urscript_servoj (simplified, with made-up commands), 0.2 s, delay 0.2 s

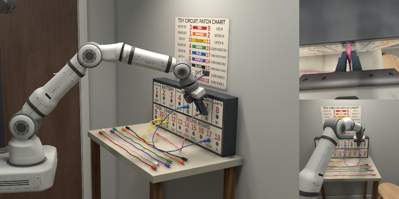R joints 8 38 65 18 51 -36, 805 -49 174, 47 17 -87, 35 -94 0, 12. Torso joints 359. Base. Camera 327 -1771 592, 14 97 -20, 99 -14 1
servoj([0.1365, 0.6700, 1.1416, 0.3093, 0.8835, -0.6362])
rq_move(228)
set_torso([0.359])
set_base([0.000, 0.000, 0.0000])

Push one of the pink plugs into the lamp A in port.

servoj([0.1378, 0.6660, 1.1473, 0.3092, 0.8832, -0.6374])
rq_move(205)
